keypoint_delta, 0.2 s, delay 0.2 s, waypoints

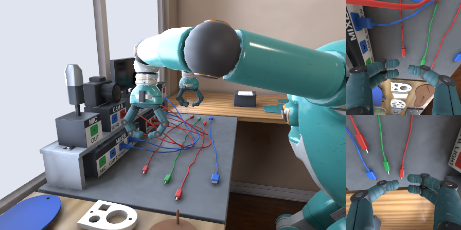R 80 284 1164, 7 98 18, -95 1 31, 15, tips 0 -17 129, 12 16 131, -12 15 130. L -79 251 657, -4 98 -18, 97 0 -22, 15, tips 0 17 130, 12 -15 131, -12 -16 131. Base. Camera 346, 0 27 96, 100 1 0

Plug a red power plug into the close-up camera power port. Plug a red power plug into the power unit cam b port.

R502510507507500494501500502t500499500i500500500m500500500 L495542501515500505505500491t500500500i500500500m500500500 B500500500
